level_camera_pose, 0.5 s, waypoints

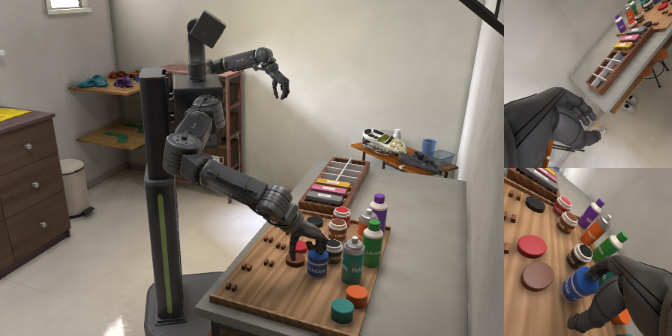R 142 651 1019, 3 100 0, 91 -3 40, 64, tips 12 2 104, 19 78 105, 5 79 104, -8 33 55, -18 33 50. L 126 461 2018, 1 100 -1, -81 1 58, 15, tips 13 -25 105, 20 -53 105, 5 -54 105, -9 -34 55, -18 -33 50. Base. Camera 734, 0 37 93, 100 0 0
R535663505503600500591497540064t500500500i500500500m500500500r500500500l500500500 L532615755501600499419501558015t500500500i500500500m500500500r500500500l500500500 B500500500

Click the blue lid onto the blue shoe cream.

R536664504503600501591497540061i501497501m501497502 L532615754500600500419500558016t499500499m500499500r500500499l501500499
